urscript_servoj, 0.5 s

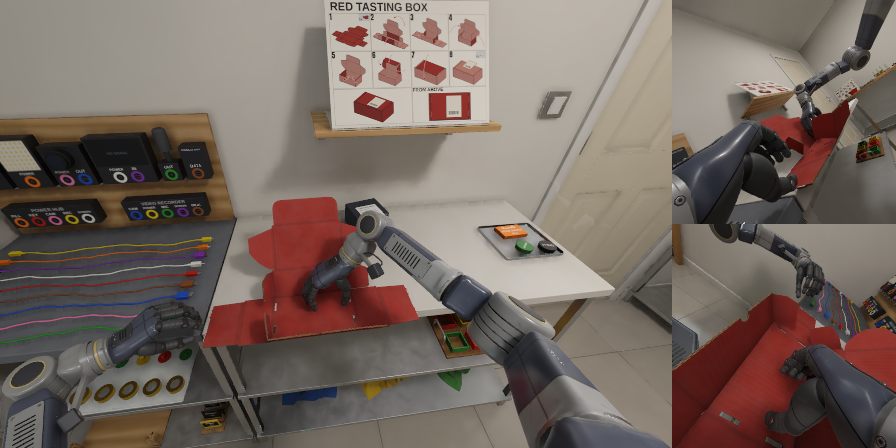R joints 18 66 -65 52 92 -81 -65, 553 -44 837, -7 0 -100, -4 100 1, 59, tips 16 8 124, 21 82 125, 4 84 124, -12 85 122, -28 87 109. L joints 59 28 -30 68 103 -93 -87, 491 260 866, 37 -70 -61, -28 54 -79, 25, tips 15 -26 124, 21 -66 126, 4 -67 125, -12 -66 122, -28 -68 109. Torso joints 520. Base. Head -7 36. Camera 117 -9 1397, 81 -10 -58, -12 -99 0
servoj([0.3191, 1.1597, -1.1408, 0.9160, 1.6072, -1.4092, -1.1356]) # right
rq_move(97) # right
set_thumb([0.016, 0.008, 0.124]) # right
set_index([0.021, 0.082, 0.125]) # right
set_middle([0.004, 0.084, 0.124]) # right
set_ring([-0.012, 0.085, 0.122]) # right
set_little([-0.028, 0.087, 0.109]) # right
servoj([1.0229, 0.4921, -0.5243, 1.1900, 1.8050, -1.6281, -1.5209]) # left
rq_move(189) # left
set_thumb([0.015, -0.026, 0.124]) # left
set_index([0.021, -0.066, 0.126]) # left
set_middle([0.004, -0.067, 0.125]) # left
set_ring([-0.012, -0.066, 0.122]) # left
set_little([-0.028, -0.068, 0.109]) # left
set_torso([0.520])
set_base([0.000, 0.000, 0.0000])
set_head([-0.1205, 0.6212])

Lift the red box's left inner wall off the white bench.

servoj([0.3113, 1.1442, -1.1468, 0.8883, 1.6057, -1.4065, -1.1553]) # right
rq_move(99) # right
set_thumb([0.015, 0.011, 0.124]) # right
set_index([0.021, 0.083, 0.125]) # right
set_middle([0.004, 0.083, 0.125]) # right
set_little([-0.027, 0.087, 0.109]) # right
servoj([0.9931, 0.4167, -0.5274, 1.1512, 1.7588, -1.5671, -1.6218]) # left
rq_move(197) # left
set_thumb([0.015, -0.028, 0.125]) # left
set_index([0.021, -0.065, 0.125]) # left
set_middle([0.004, -0.065, 0.126]) # left
set_torso([0.518])
set_base([0.000, 0.000, -0.0001])
